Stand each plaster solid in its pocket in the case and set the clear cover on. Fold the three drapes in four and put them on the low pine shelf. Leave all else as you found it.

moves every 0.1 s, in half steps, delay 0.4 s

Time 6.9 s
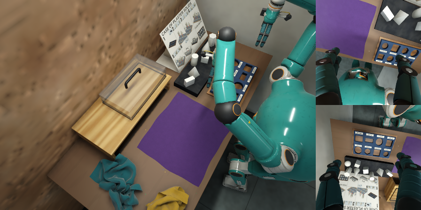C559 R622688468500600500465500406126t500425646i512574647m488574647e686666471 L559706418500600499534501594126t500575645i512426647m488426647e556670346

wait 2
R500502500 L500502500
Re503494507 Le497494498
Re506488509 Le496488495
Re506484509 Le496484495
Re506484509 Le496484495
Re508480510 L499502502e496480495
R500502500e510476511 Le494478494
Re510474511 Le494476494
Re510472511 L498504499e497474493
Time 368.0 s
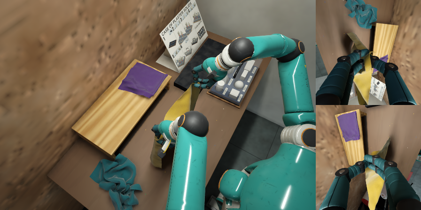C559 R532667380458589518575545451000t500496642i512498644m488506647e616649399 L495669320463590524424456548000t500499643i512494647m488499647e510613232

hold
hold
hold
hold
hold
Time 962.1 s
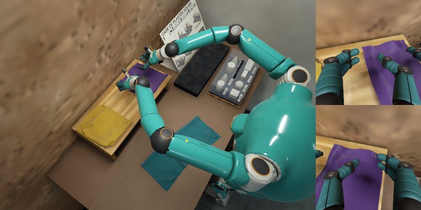C559 R467727459430567525531497595042t500469646i512529647m488529646e580673450 L447727423451566557575499566042t500530645i512471647m488471647e499676320

hold
R502488499 L500486500
R502462499501500502500e512500500 L500462500501500502500e507496496
R502442499502500503500e515500490 L502444499502500503500e518496495
R500448500e512496474 L502450499e528492503
R500490500e502512470 L502492499e527508513
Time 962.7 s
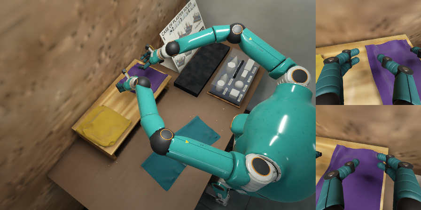C559 R468726459430567524532500595042t500469646i512529647m488529646e581672451 L446727421450567555574500568042t500530645i512471647m488471647e498674318

R497524502498500497500e495528482 L498526501497500495500e516526514
R495528503498500497500e494524494 L497528502e504524510
hold
hold
hold
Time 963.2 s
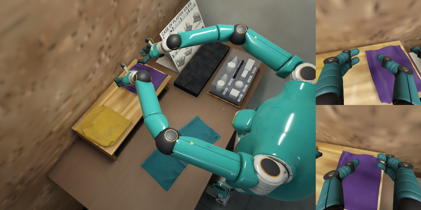C559 R468715458429566524532499595042t500469646i512529647m488529646e584672447 L447715421449566556574500568042t500530645i512471647m488471647e504673318

hold
L498502501t500505502i500495501m500496501
Lt500515503i500482503m500482503
Lt500532503i500472502m500472502
Lt500536500i500463499m500463499
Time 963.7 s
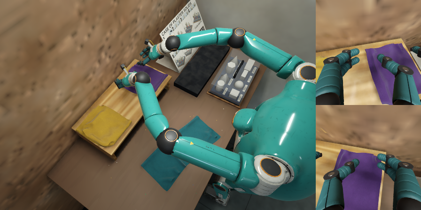C559 R468718459430567523531500595042t500469646i512529647m488529646e583675446 L447718421450567555574500567042t500530645i512471647m488471647e504676319

Lt500529497i500474498m500474498
Li500482497m500482497
Lt500508497
hold
Lt500499499i500501499m500501499
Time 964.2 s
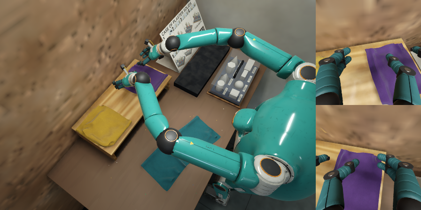C559 R468718459430567523532500595042t500469646i512529647m488529646e583675446 L446719421450567555574499568085t500552649i512450650m488450650e504676319

R505500497499502498500 L505498490501494497500t500487500i500510500m500511500
R511498491498504497500 L511498476503488493500t500486500i500511500m500512500
R519496481497504495500 L520496461502482489500t500489500i500511500m500511500
R524498475497506492500 L529496448505476485500t500493499i500510499m500511499
R526498474496508490500 L531494445506474484500t500495500i500510500m500511500
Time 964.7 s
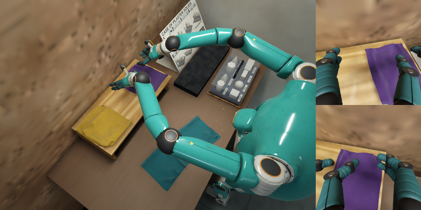C559 R468718459430567523532500595042t500469646i512529647m488529646e583675446 L446719421450567555574499567126t500574645i512427647m488427647e504676319

R526498474496508490500 L532494442505474482500t500496500i500511500m500511500
R527496471496506490500 L532494442504472481500t500495500i500511500m500512500
R527496471495506492500 L531496445505472482500t500493500i500511500m500512500
R526498474494508490500 L531494445507474481500t500492500i500511500m500512500
R526498474495508489500 L530494443507474481500t500491500i500512500m500512500
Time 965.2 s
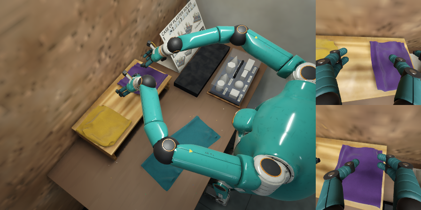C559 R473718454435572525537501593042t500469646i512529647m488529646e585671447 L452718410448571548559489580095t500557645i512444647m488446647e501672309

R525496472496508490500 L530496443505472482500t500491500i500512500m500511500
R526498474496508490500 L530496443504472481500t500491500i500510500m500505500
R526498474496506490500 L530496443504472481500t500491500i500505500m500505500
R525496472496506490500 L530496443505474482500t500488500i500503500
R525498472495508492500 L531496445505474482500t500496499i500505499m500505499
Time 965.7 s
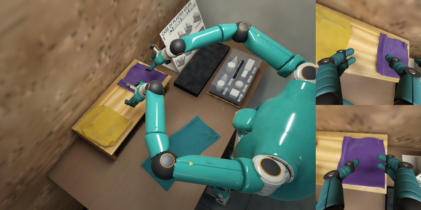C559 R480717446443578526543501590042t500469646i512529647m488529646e586667448 L461716393449577539534476591069t500548646i512461647m488463647e500669296

R525502472495508492500 L533496443505472482500t500499500i500502500m500501500
R523504473496506490500 L532500446505472482500t500497500i500502500m500502500e509486461
R522504472495506489500 L531504452505472482500t500489498i500507498m500507498
R519504471494506490500 L528506458505472485500t500496500i500499500m500499500
R519508474495504492500 L526510467503472486500
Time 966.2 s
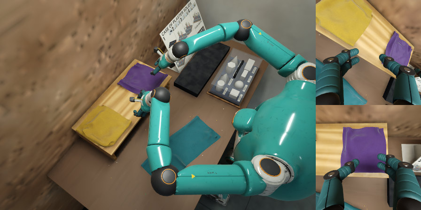C559 R488717438452583527550501587042t500469646i512529647m488529646e586664447 L469715377454583531504467594046t500534645i512471647m488471647e501667284

R519508474495502492500 L525510472503470486500
R517510475495502492500 L526512474503470486500
R516512473495502492500 L525514472503470486500
R517512470495502492500 L525516472503470486500
R517514470495502492500 L526516474504470488500
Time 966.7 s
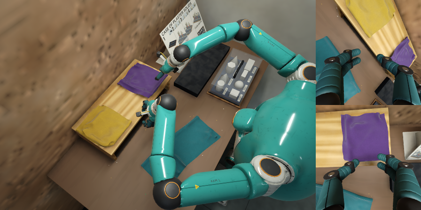C559 R494718431460588525554501584042t500469646i512529647m488529646e585663445 L478716364459588523474464590039t500529645i512473646m488473646e503665276

R516514473495502492500 L528516473504470488500
R516514473492502491500 L528516473505470485500
R515512471492502491500 L526516474505470485500
R515512471495502492500 L525516472504470488500
R515514471495502492500 L525514472504472488500
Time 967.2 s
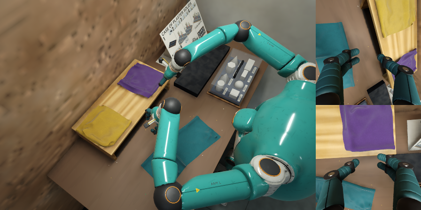C559 R499721423468592521556501583042t500469646i512529647m488529646e584663444 L485720357464592515445466576041t500530645i512471647m488471646e503666273

R516514473495502492500 L527516471503470486500e507496481
R516512473495502492500 L526516474503470486500
R515512471495502492500 L526514474504470488500
R515516471493502493500 L526516474506470487500
R513514473493502493500 L527518476505470485500
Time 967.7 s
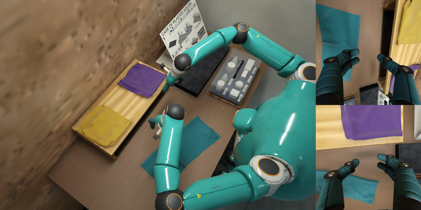C559 R503725415476596516558501582042t500469646i512529647m488529646e582665442 L493725349472596511422471555041t500530645i512471647m488471646e505667268

R512514474495502492500 L526520478503472486500
R508516471495502492500 L524520482504472488500
R507518470495502492500 L524522485502470489500
R503522465496502493500 L525524491501468490500
R501526461497502495500 L524526497500468493500
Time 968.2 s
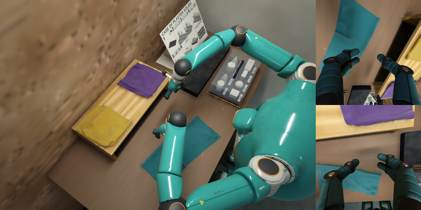C559 R507729407483598511559502580042t500469646i512529647m488529646e580667440 L500729341482598508406481529041t500530645i512471647m488471646e507667262

R496528460498502497500 L523528499501468494500
R493530459498504497500 L523530502501468494500
R492530458497502495500 L522530505500468496500
R490530459495502496500 L523532507500468496500e490512521
R489530460496502498500 L524532508500468496500
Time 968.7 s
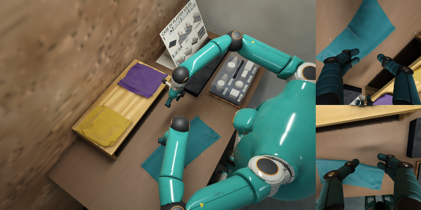C559 R509735397490599507561501579042t500469646i512529647m488529646e576670435 L507735338490599506401490499041t500530645i512471647m488471646e507669260

R489530460498502497500 L523530509500468496500
R489528457498502497500 L523532507500466496500
R490530459498502497500 L523532507501468494500
R490530459498502497500 L523532507501468494500
R490530459498502497500 L521532508500468496500
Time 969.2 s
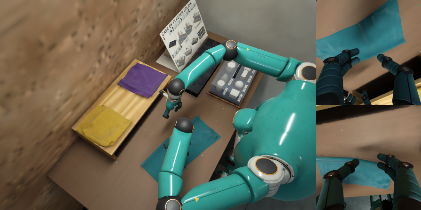C559 R506743386494600504563501578042t500469646i512529647m488529646e570676427 L514744339493600503405494469041t500530645i512471647m488471646e504673265

R490532459498504497500 L521532508500468496500
R489530460496504498500 L521532508501468494500
R490524466496502498500 L519526507501472494500
R494518475 L515520505500480496500
R498510485 L508510502499490498500
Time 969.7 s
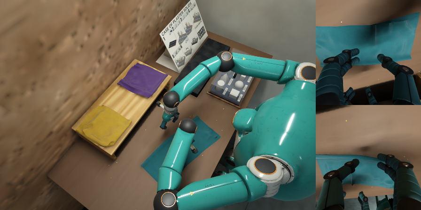C559 R504751374498600502565500576042t500469646i512529647m488529646e566682415 L521753341497600501419498441041t500530645i512471647m488471646e502680270

R500504496500500500500 L503504501500496500500
L500500500
hold
hold
B500502500
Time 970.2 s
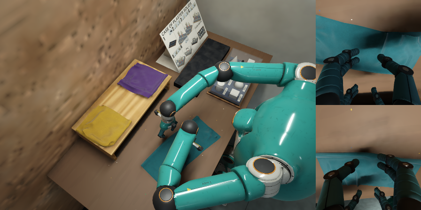C559 R502757366500600500566500575042t500469646i512529647m488529646e564686406 L525759343500600500434500425041t500530645i512471647m488471646e501685273

B500507500
B500514500
B500520501
B500524501
B499528501
B499531501
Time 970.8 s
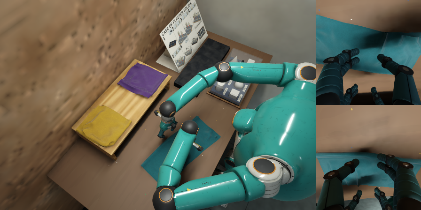C559 R501757366500600500566500575042t500469646i512529647m488529646e563687405 L525759342500600500434500425041t500530645i512471647m488471646e501685272

B500534501
B500535501
B499534501
B499533501
B500531501
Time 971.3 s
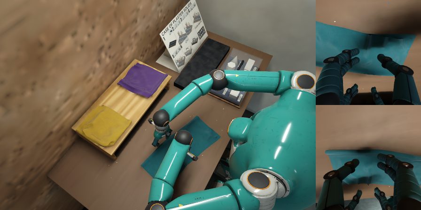C559 R494757353500600500566500575042t500469646i512529647m488529646e556687393 L517759330500600500435500424041t500530645i512471647m488471646e494685260

R500500500 B500528501
B500524500
B500519500
B500513500
B500508501
